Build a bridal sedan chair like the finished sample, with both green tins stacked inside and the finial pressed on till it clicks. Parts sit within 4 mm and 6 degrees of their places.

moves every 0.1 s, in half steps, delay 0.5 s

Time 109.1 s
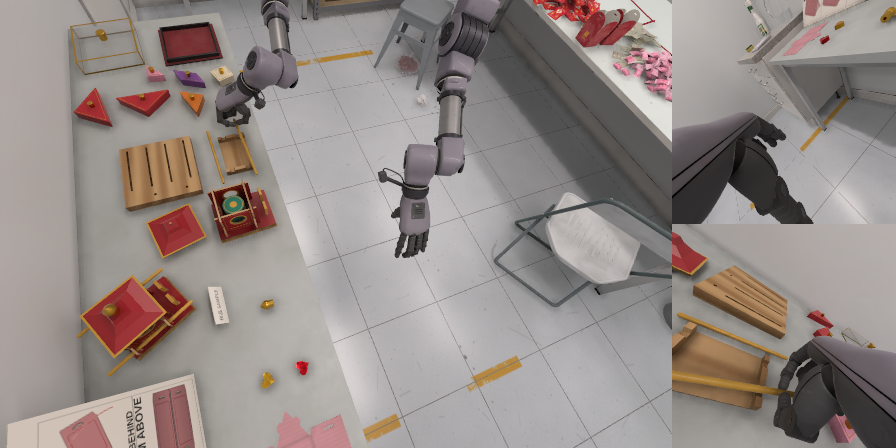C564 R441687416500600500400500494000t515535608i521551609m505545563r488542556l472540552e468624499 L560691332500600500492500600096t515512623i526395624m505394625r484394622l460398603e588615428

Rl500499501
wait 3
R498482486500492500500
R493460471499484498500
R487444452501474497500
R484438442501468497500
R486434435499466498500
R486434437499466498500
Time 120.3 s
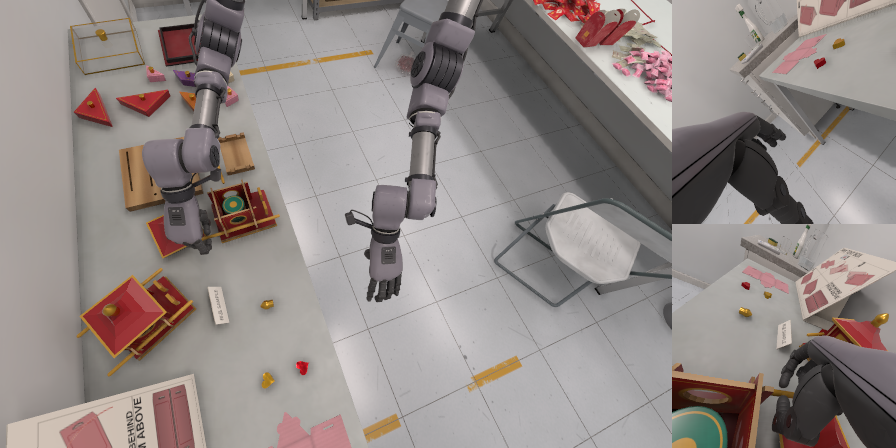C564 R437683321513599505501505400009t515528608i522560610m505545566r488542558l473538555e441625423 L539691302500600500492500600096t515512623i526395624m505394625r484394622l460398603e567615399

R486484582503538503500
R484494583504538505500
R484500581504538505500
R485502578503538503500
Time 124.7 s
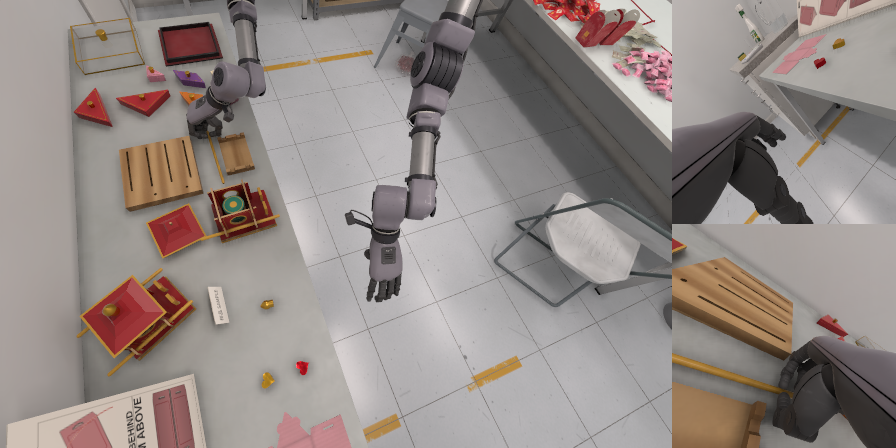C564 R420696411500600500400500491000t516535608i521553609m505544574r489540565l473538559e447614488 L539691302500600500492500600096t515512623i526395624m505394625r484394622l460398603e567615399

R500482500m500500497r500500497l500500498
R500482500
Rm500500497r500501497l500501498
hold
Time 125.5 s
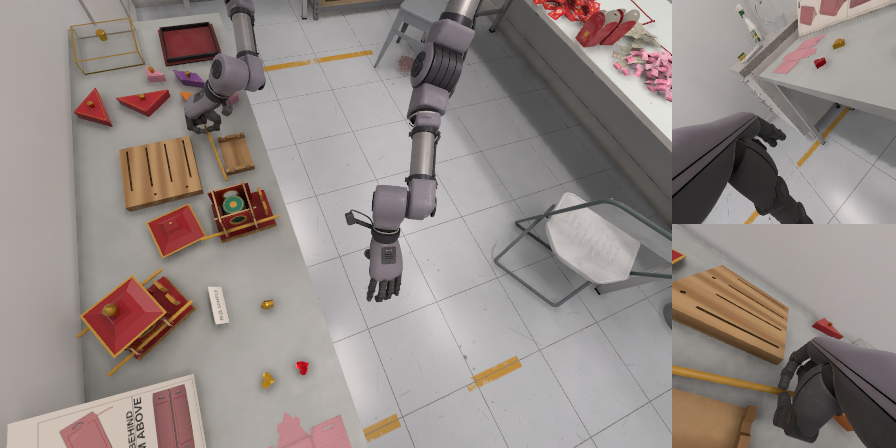C564 R420690411500600500400500491000t515536607i521552609m505544566r489540558l473538554e445611490 L539691302500600500492500600096t515512623i526395624m505394625r484394622l460398603e567615399

hold
Rl500499501
hold
Rl500499501
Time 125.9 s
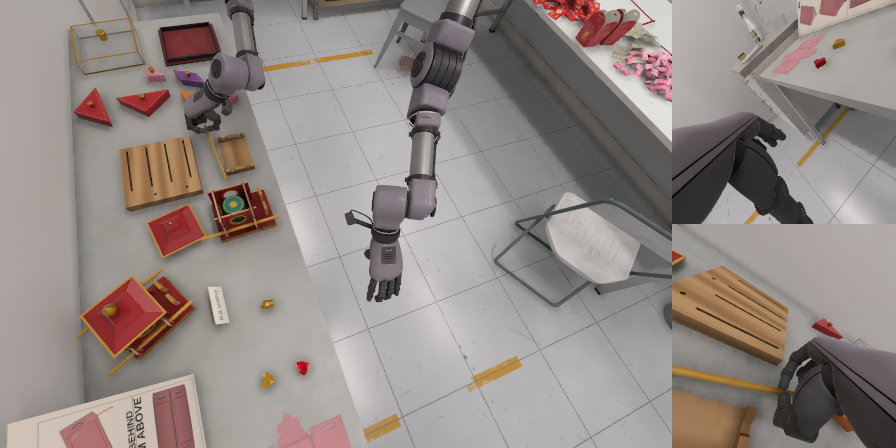C564 R420690411500600500400500491000t515536608i521552609m505545563r488542557l473539552e445611490 L539691302500600500492500600096t515512623i526395624m505394625r484394622l460398603e567615399

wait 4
R488484502500492500500
R475468500500482500500
R462462493502472499500
R460470479501466497500
R460480460499464496500
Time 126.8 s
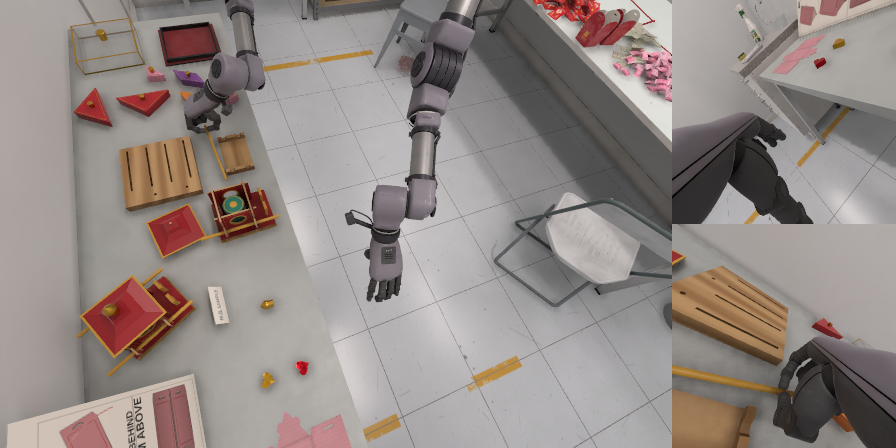C564 R420690411500600500400500491000t515536608i521552609m505545563r488542556l473538555e445611490 L539691302500600500492500600096t515512623i526395624m505394625r484394622l460398603e567615399

R463492449499464496500
R465498442499464498500
R465500438499464498500
R465502436497462499500
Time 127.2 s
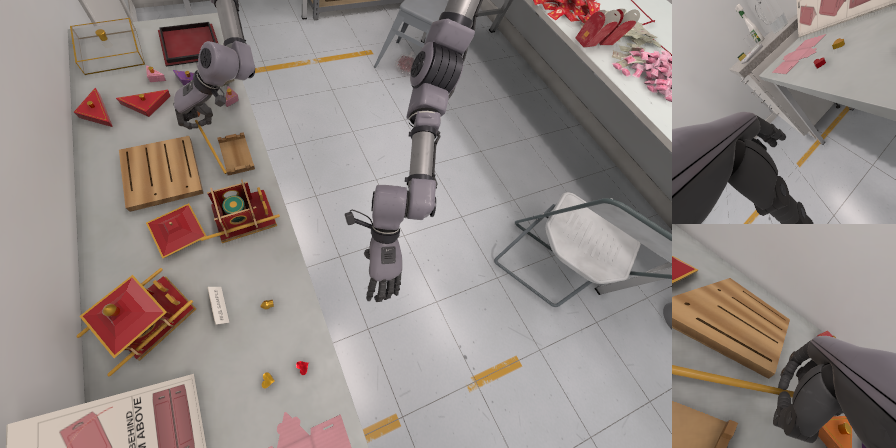C564 R414684410501600501403501476000t515536608i521552609m505545563r488542556l473538555e434604491 L539692303500600500492500600096t515512623i526395624m505394625r484394622l460398603e567615399

R463502438497464499500
R464502440499464498500
R465500438499464498500
R465500438497464499500
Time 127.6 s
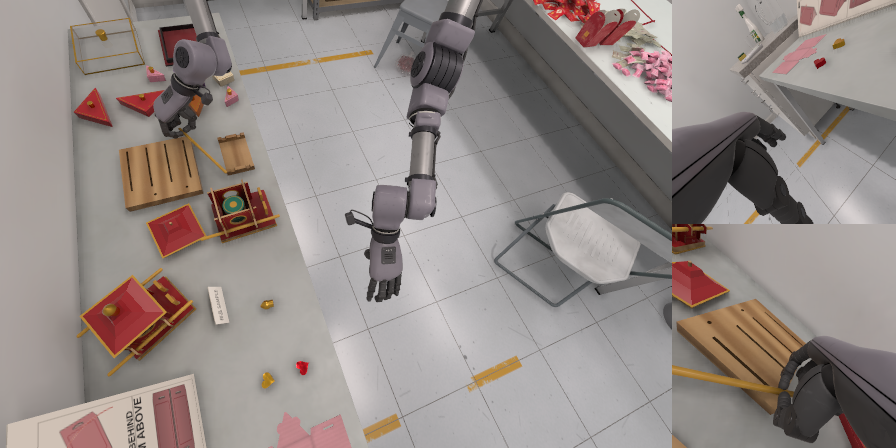C564 R406683399503600501413503451000t515536608i521552609m505545563r488542556l473538555e417594483 L539691303500600500492500600096t515512623i526395624m505394625r484394622l460398603e567615399

R465502438499464498500
R463502438499464496500
R465500438497464497500
R463502438497462499500
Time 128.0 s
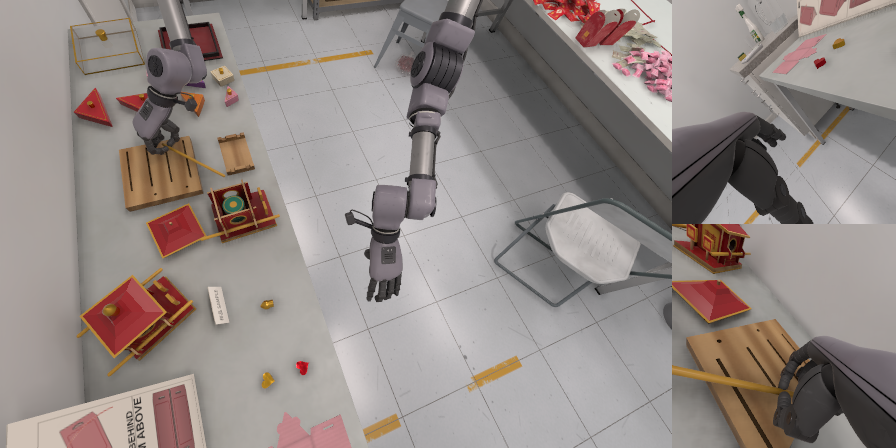C564 R399683386504600501429503429000t515536608i521552609m505545563r488542556l473538555e407589473 L539692303500600500492500600096t515512623i526395624m505394625r484394622l460398603e567615399

R463502438500462500500
R465502438500464500500
R469502434499464498500
R483502428499466498500
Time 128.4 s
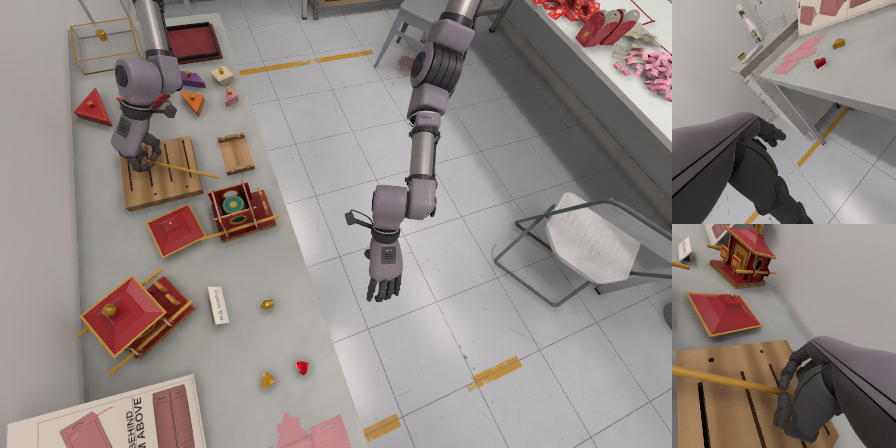C564 R391683373506600501451504413000t515536608i521552609m505545563r488542556l473538555e403589463 L539691302500600500492500600096t515512623i526395624m505394625r484394622l460398603e567615399

R503500417499466498500
R532500410499472498500
R550500413498480501500
R546500435498488501500
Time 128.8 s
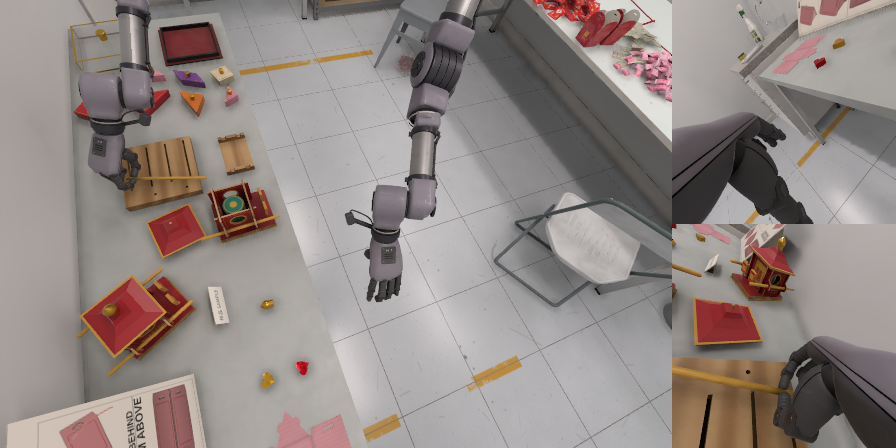C564 R382684357507600502479504402000t515536608i521552609m505545563r488542556l473538555e404595449 L539691302500600500492500600096t515512623i526395624m505394625r484394622l460398603e567615399

R533500460500494500500
R517500480
R509500489
R504500494
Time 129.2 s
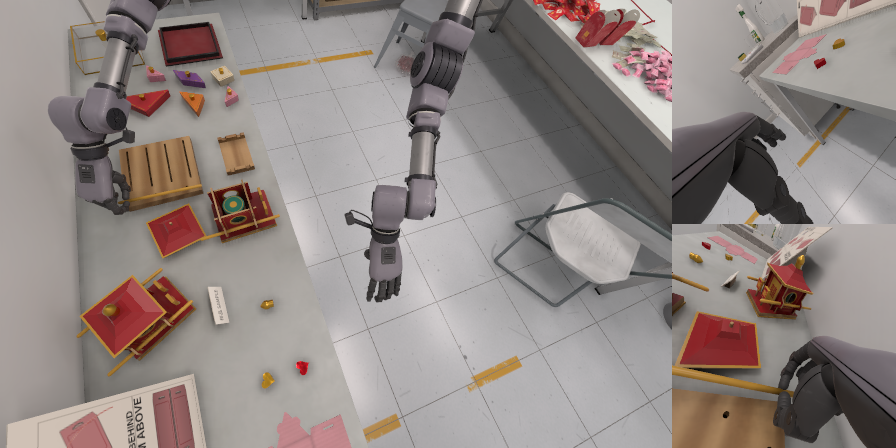C564 R387684339508600503499503400000t515536608i521552609m505545563r488542556l473538555e412605432 L539691302500600500492500600096t515512623i526395624m505394625r484394622l460398603e567615399

hold
R500500500
hold
hold
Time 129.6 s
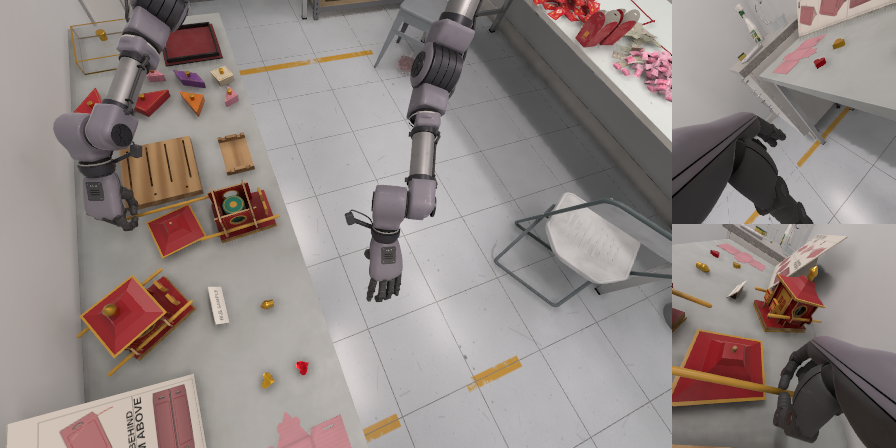C564 R392684333508600503502503400000t515536608i521552609m505545563r488542556l473538555e416609427 L539691302500600500492500600096t515512623i526395624m505394625r484394622l460398603e567615399

R506500500500498500500
R513500502
R521500506
R524500509
R531500513
R539500517
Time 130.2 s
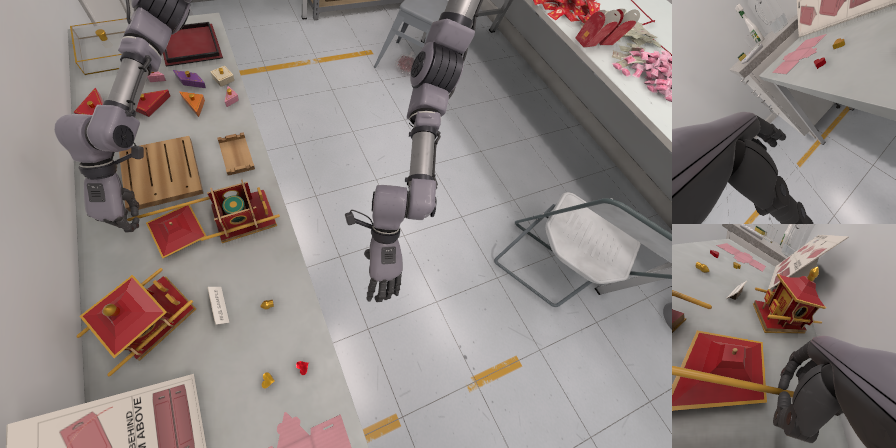C564 R392684333508600503502503400000t515536608i521552609m505545563r488542556l473538555e416609427 L539691302500600500492500600096t515512623i526395624m505394625r484394622l460398603e567615399

R543500518
R543500518
R538500515
R529500512
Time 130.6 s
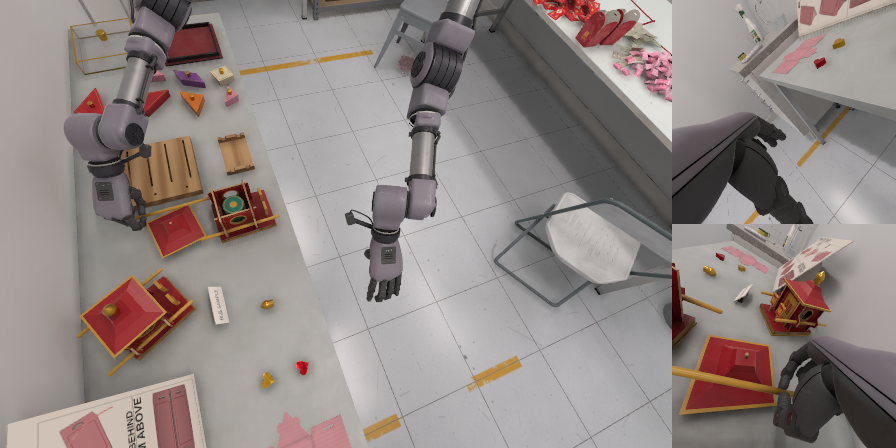C564 R397684334507600503503503400000t515536608i521552609m505545563r488542556l473538555e416610429 L539691303500600500492500600096t515512623i526395624m505394625r484394622l460398603e567615399

R520500508
R512502505
R507500502
R504500501
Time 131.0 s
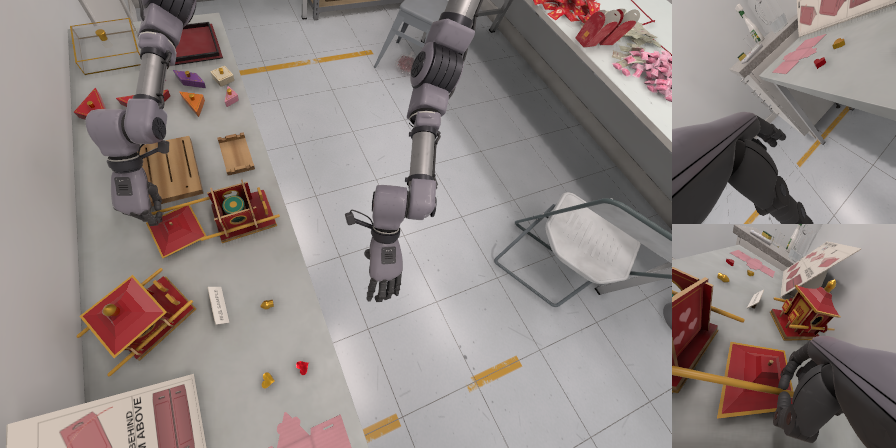C564 R406684338507600503503503400000t515536608i521552609m505545563r488542556l473538555e417611436 L539691302500600500492500600096t515512623i526395624m505394625r484394622l460398603e567615399

hold
hold
hold
R503500503
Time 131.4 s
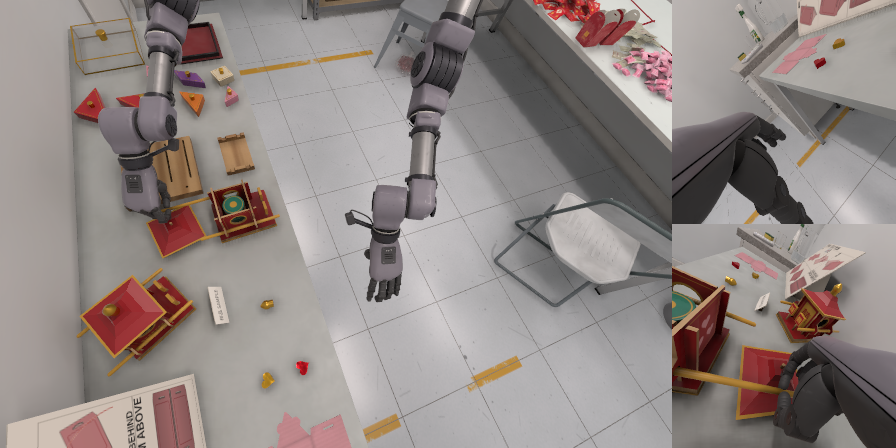C564 R410684339507600503503503400000t515536608i521552609m505545563r488542556l473538555e418612439 L539691302500600500492500600096t515512623i526395624m505394625r484394622l460398603e567615399

R509502508
R515502508
R520500508
R531498513
R543500518
R553502521
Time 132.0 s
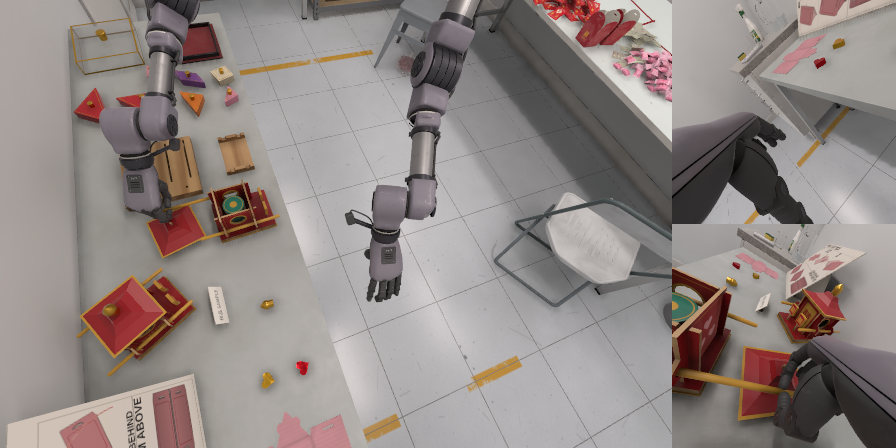C564 R411684340507600503503503400000t515536608i521552609m505545563r488542556l473538555e418613440 L539691302500600500492500600096t515512623i526395624m505394625r484394622l460398603e567615399

R550500520
R539500517
R526502510
hold
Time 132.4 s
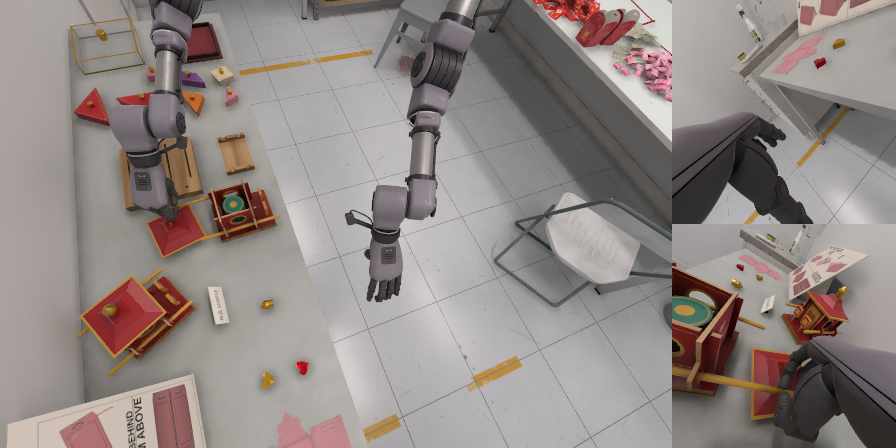C564 R415684341507600503503503400000t515536608i521552609m505545563r488542556l473538555e420614442 L539691302500600500492500600096t515512623i526395624m505394625r484394622l460398603e567615399

R504500501
hold
hold
hold
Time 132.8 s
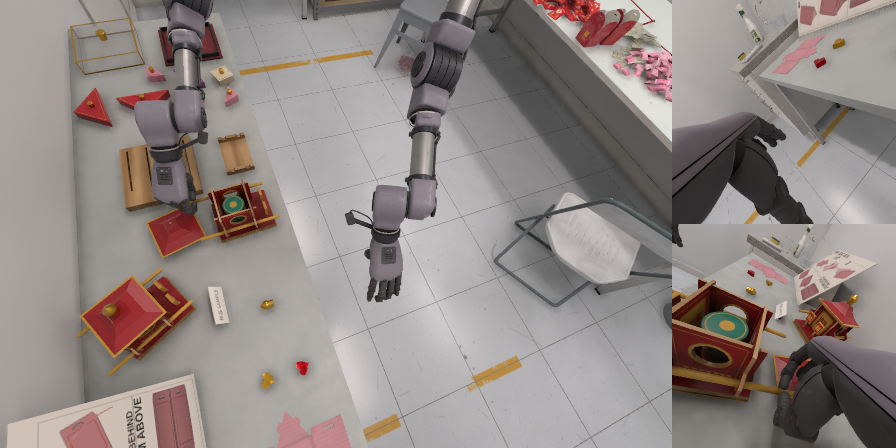C564 R426684346507600503503503400000t515536608i521552609m505545563r488542556l473538555e425617448 L539691303500600500492500600096t515512623i526395624m505394625r484394622l460398603e567615399

Rt501504498i500496497l500499500
R500498500t500501499i500498499
Rt500499500i500501500l500501500
Rl500501500
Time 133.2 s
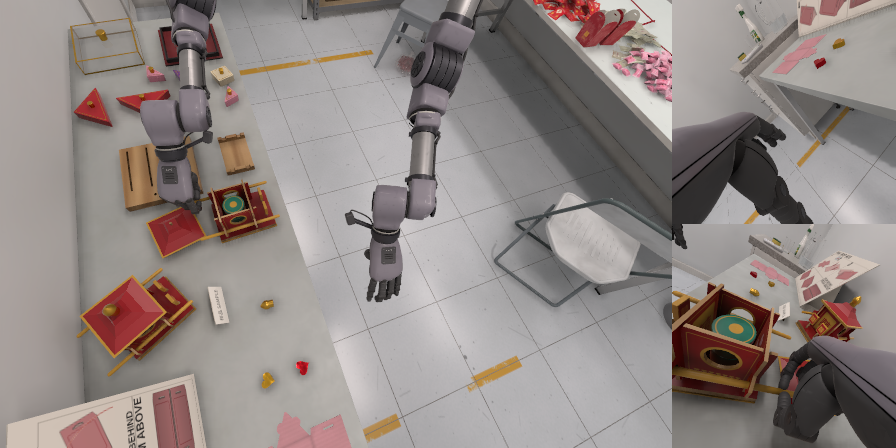C564 R427684346508600503503503400000t515536608i521552609m505545563r488542556l473538555e425617448 L539691302500600500492500600096t515512623i526395624m505394625r484394622l460398603e567615399

Rt500499500i500501500
Rt500499500i500501500
Rt500497500i500503500
R500498500t500494500i501509500m500499503r500499503l500500501
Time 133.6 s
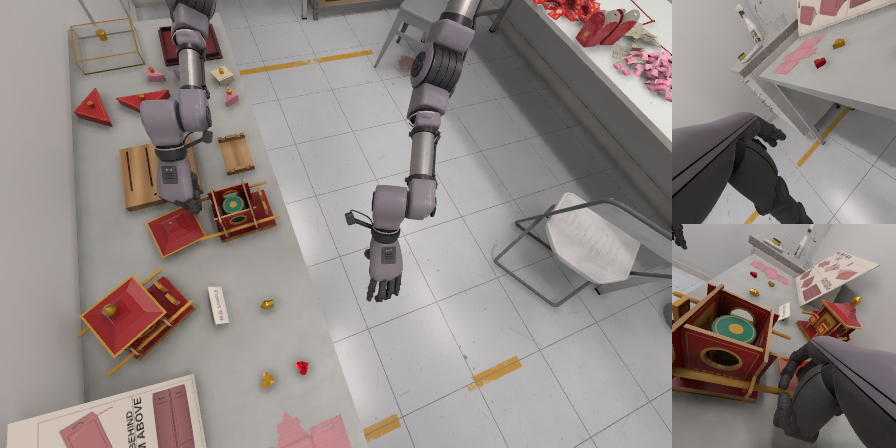C564 R427684346508600503503503400000t515535608i521552609m505545563r488542556l473537555e425617448 L539691302500600500492500600096t515512623i526395624m505394625r484394622l460398603e567615399

R497486499t500492501i501511500m500499507r500499505l500500503
R496474499t501495501m500498507r500498507
R495472497m500500506r500499506l500500503
R496476499t500501500m500500505r500499505
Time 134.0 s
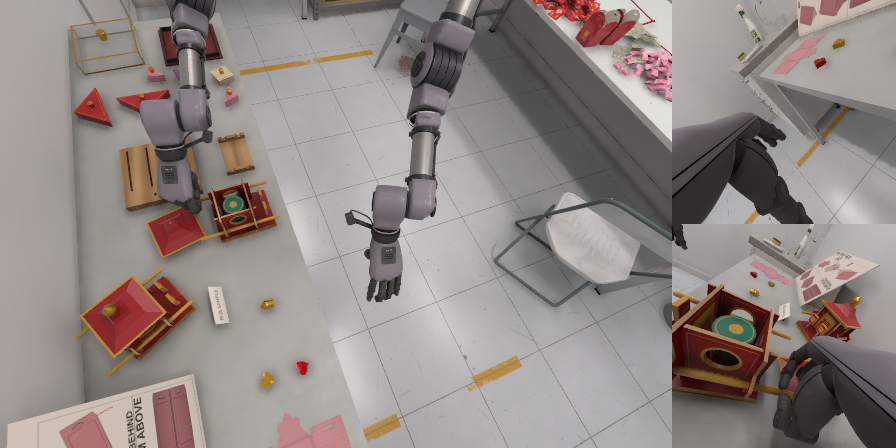C564 R427684346508600503503503400000t515534608i521553609m505545563r488542556l473538555e425617448 L539691302500600500492500600096t515512623i526395624m505394625r484394622l460398603e567615399

R500486500r500500503
hold
hold
hold
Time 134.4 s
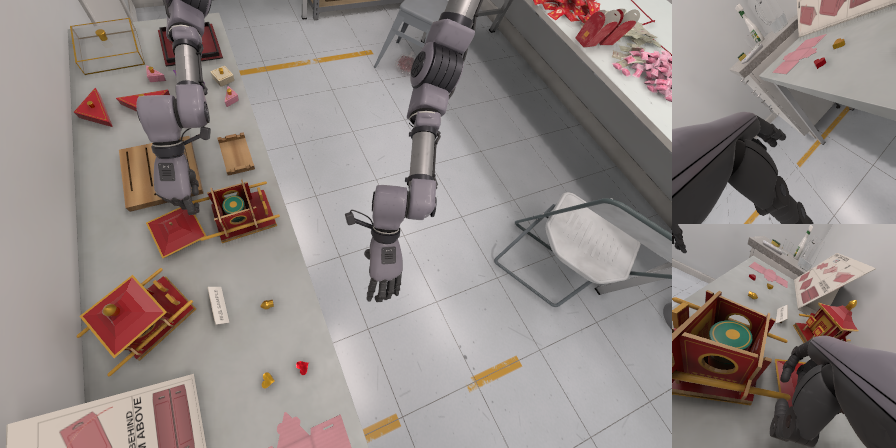C564 R426679346507600503503503400012t516527608i522564609m505543570r489540563l473538558e422615449 L539691302500600500492500600096t515512623i526395624m505394625r484394622l460398603e567615399

hold
Rt500497504i500505506m500500505
Rt500487513i501517515m500505523
Rt500472516i503531516m500528544
Rt500465510i503531508m500552544
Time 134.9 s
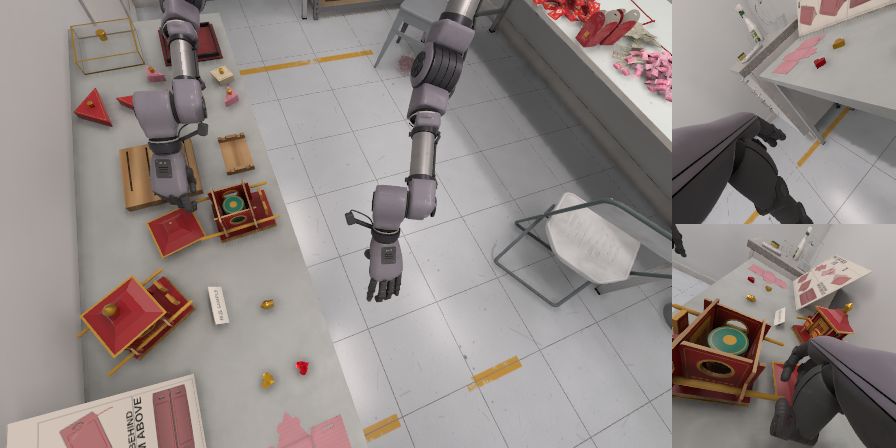C564 R426678346508600503503503400011t515528608i523565609m505543574r489540566l473538559e420614449 L539691302500600500492500600096t515512623i526395624m505394625r484394622l460398603e567615399

Ri502523499m500556527
Rt500486498i501510498m500536507
Rm500517500
Ri500501500
hold
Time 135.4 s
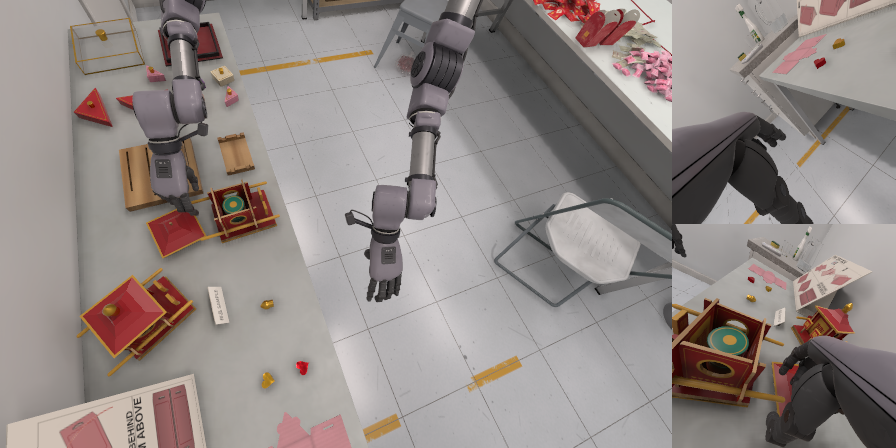C564 R426678346508600503503503400064t515502625i525595627m505567618r489540566l473538559e420614449 L539691302500600500492500600096t515512623i526395624m505394625r484394622l460398603e567615399

hold
Rm500501500
hold
hold
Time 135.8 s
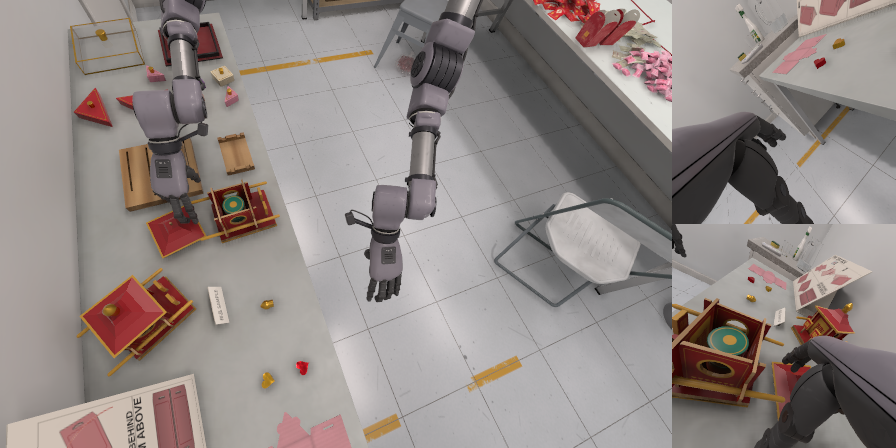C564 R426678346508600503503503400096t515489623i526606624m505604625r489540566l473538559e420614449 L539691302500600500492500600096t515512623i526395624m505394625r484394622l460398603e567615399

hold
R503476495501498496500t500508502i500498501m500497500
R505450488501494489500t500512502i499494501m500494500
R505428484503492484500t500514501i499491501m500491500
R508418480505490482500t500512500i499490500m500490500
R509426482503490484500t500510500i499491500m500489500
R508446487503494489500t500510500i499490500m500489500
R504474494t500510500i499490500m500489500
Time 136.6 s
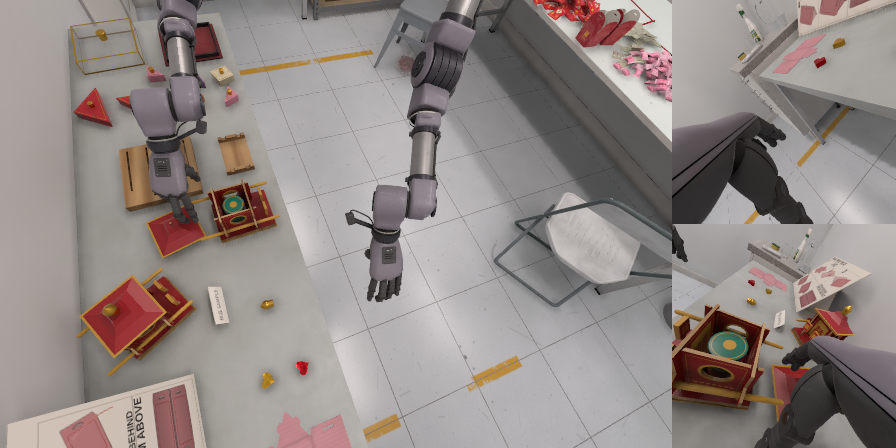C564 R427674345510599503504503400096t515492624i526605625m505605625r489540566l473538559e419612449 L539692303500600500492500600096t515512623i526395624m505394625r484394622l460398603e567615399

R504490499i499489500m500489500
R503500501499500498500i499489500m500489500
Rt500503500i499490500m500490500
Ri500495500m500495500
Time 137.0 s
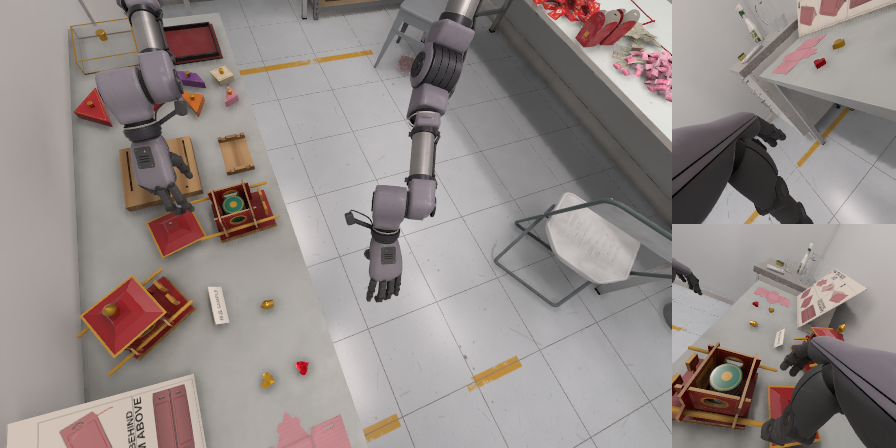C564 R428659342520598507511504401070t515507624i525592625m505592625r489540566l473538559e406599443 L539691302500600500492500600096t515512623i526395624m505394625r484394622l460398603e567615399

Rt500503500i500497500m500497500
Rt500503500
Rt500502500i500497500m500498500
Ri500499500m500499500 B505504500
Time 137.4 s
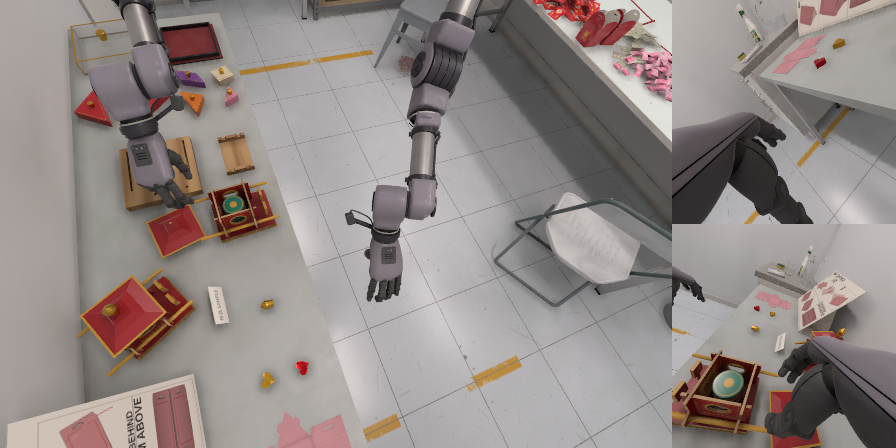C564 R429657341522597507512504401048t515515624i523578626m505578625r489540566l473538559e403595442 L539691303500600500492500600096t515512623i526395624m505394625r484394622l460398603e567615399

Rt500502500i500499500 B515510500
Ri500501500 B527518500
R504498492 B537524500
B545530500
B550533500
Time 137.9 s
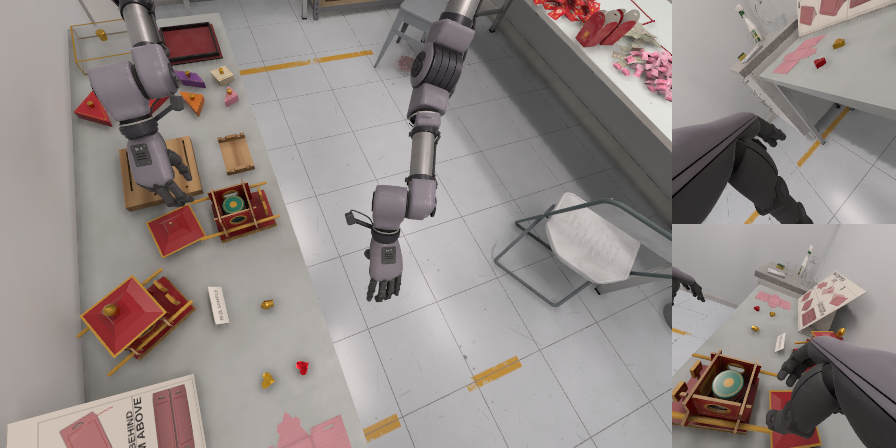C564 R429657341522597507512504401039t515519624i523573626m505573625r489540566l473538559e404595442 L539692302500600500492500600096t515512623i526395624m505394625r484394622l460398603e567615398

B552535500
B553535500
B551533499
B547531499
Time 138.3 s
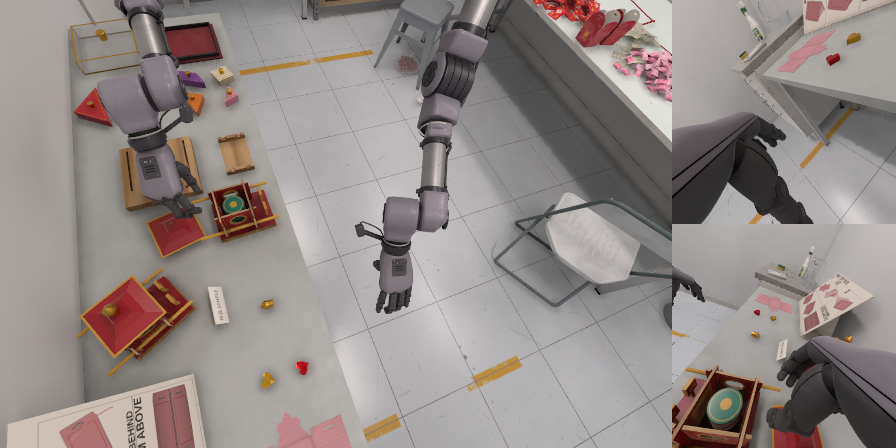C564 R438657330522597507511504401038t515520624i523573626m505573625r489540566l473538559e414595428 L548692291500600500492500600096t515512623i526395624m505394625r484394622l460398603e578615385

B541527500
B533522500
B523515500
B512508500
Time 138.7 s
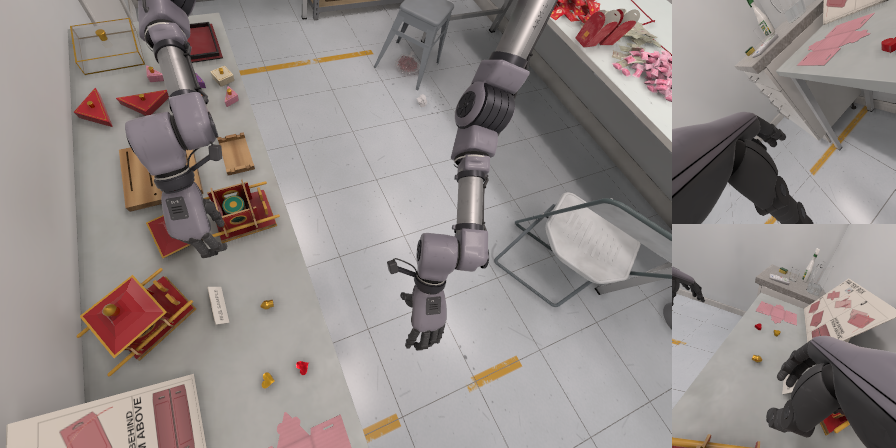C564 R455657308522597507512504401038t515520624i523573626m505573625r489540566l473538559e431595407 L566691269500600500492500600096t515512623i526395624m505394625r484394622l460398603e595615363

hold
hold
hold
hold
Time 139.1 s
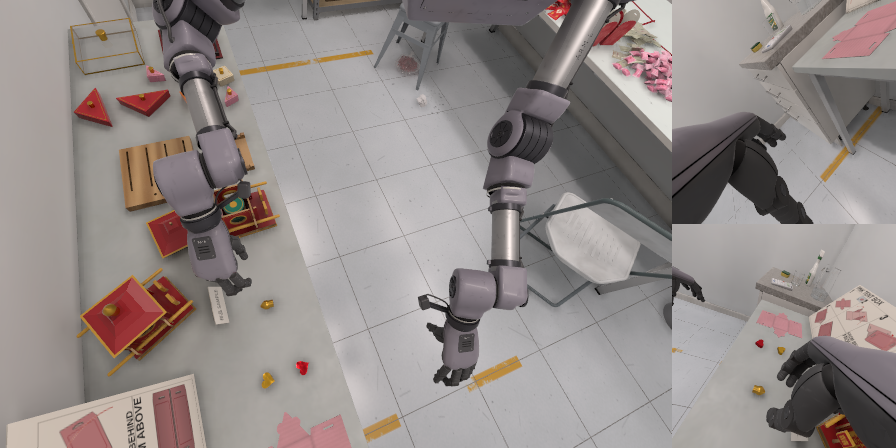C564 R467657293522597507511504401038t515520624i523573626m505573625r489540566l473538559e442595393 L578691254500600500492500600096t515512623i526395624m505394625r484394622l460398603e606615349

hold
hold
R500502500
R502518493500496494500
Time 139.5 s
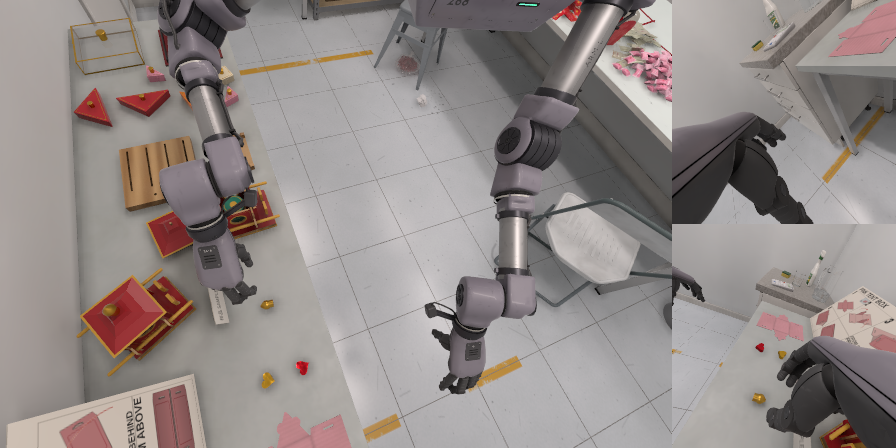C564 R468657292522597507511505401038t515520624i523573626m505573625r489540566l473538559e443595392 L578692253500600500492500600096t515512623i526395624m505394625r484394622l460398603e606615349

R506538487502492487500
R512556479502490480500
R515568476501488477500
R517572474500486475500
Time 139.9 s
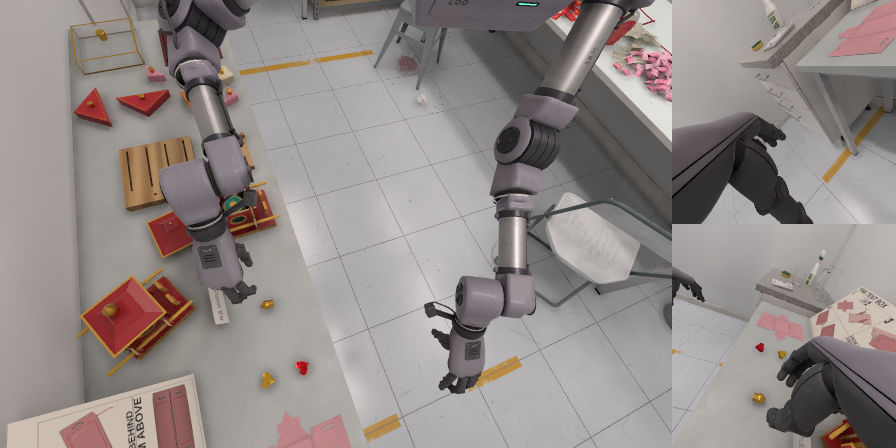C564 R468657291522597507511504401038t515520624i523573626m505573625r489540566l473538559e443595392 L578691252500600500492500600096t515512623i526395624m505394625r484394622l460398603e606615349

R515568476501486477500
R512556479500490481500
R508538487500492487500
R503520495500496494500
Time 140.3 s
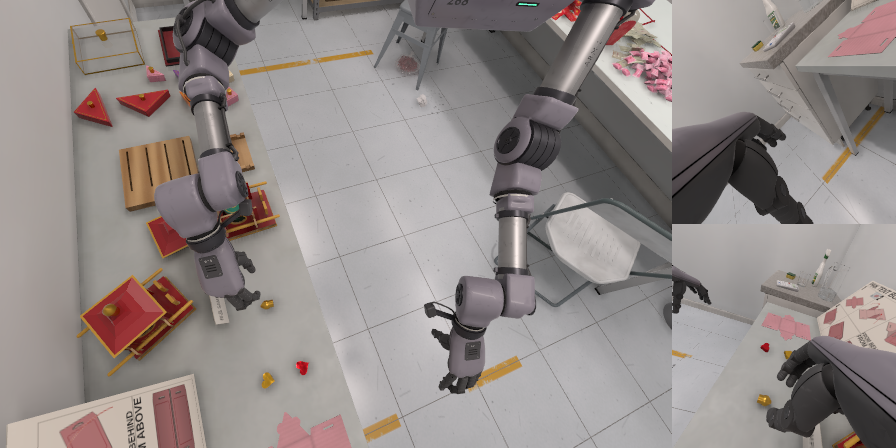C564 R470666288532594510518504402038t515520624i523573626m505573625r489540566l473538559e452607386 L578691252500600500492500600096t515512623i526395624m505394625r484394622l460398603e606615349

hold
hold
hold
R500500500500500500500
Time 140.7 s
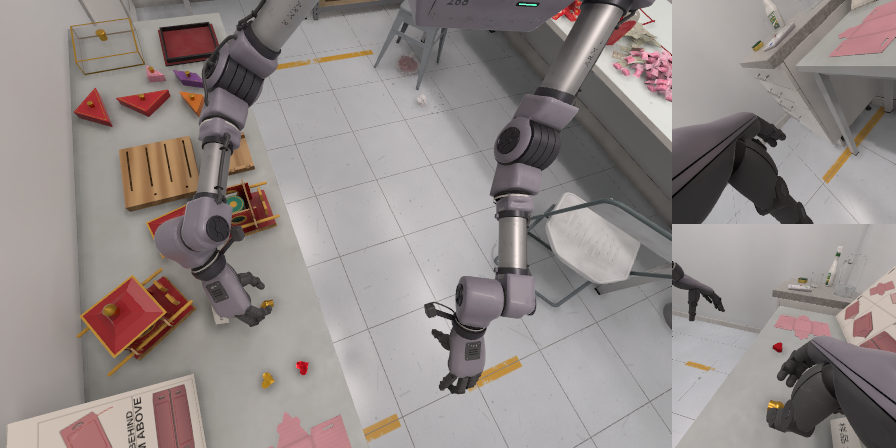C564 R474678284545588513526501403038t515520624i523573626m505573625r489540566l473538559e460613377 L579691252500600500492500600096t515512623i526395624m505394625r484394622l460398603e606615349

hold
R500512500t500504500i500496500m500497500
R499534498t500507500i499492500m500493500
R500546500t500510500i499489500m500490500
